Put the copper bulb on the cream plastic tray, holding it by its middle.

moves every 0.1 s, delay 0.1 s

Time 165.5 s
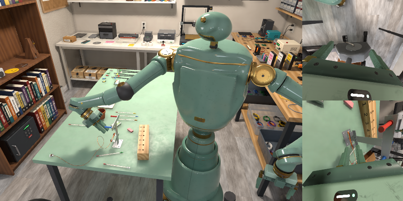C531 R437691477567573486572432488019e468626477 L633708392500600499590499456110e690630430

R500502500499500500500e499503496
hold
R501500501
hold
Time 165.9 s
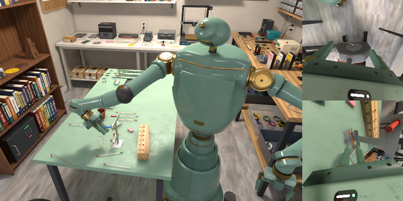C531 R437693477566573485572432488019e467628474 L633709392500600499590499456110e691632429

hold
R510509500e505502495
R519517500501500499500e510503491
R521519499e511505491
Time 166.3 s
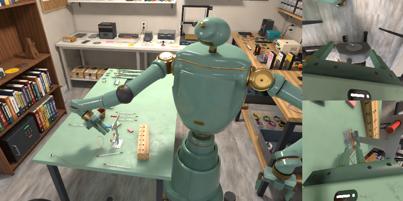C531 R438695477567573485572432489019e468628474 L632709392500600499590499456110e691632429

R517517498e511507493
R511512499
R506507499
hold
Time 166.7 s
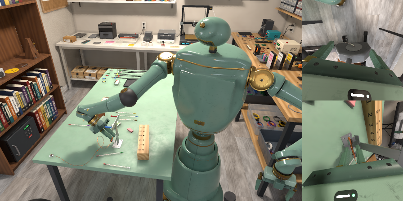C531 R446702477567573486572431488019e472631471 L633710392500600499590500456110e691632429

hold
R500500500500500500480
hold
hold
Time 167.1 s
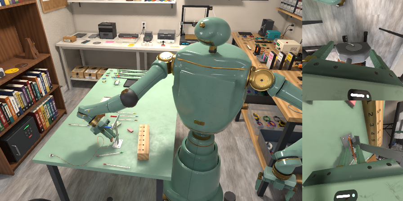C531 R446702476567573486572431488014e473632471 L633710392500600499590500456110e691632429

hold
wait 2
R501494501499499500500
R500488501499499501500
R493483502
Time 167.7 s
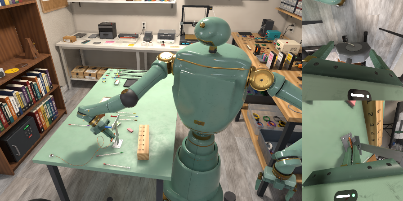C531 R446702476567573486572431488004e473631470 L632710392500600499590499456110e691632429

R484479505
R478472515500497501500
R478467527499493504500 L500499501
R482467537499489506500
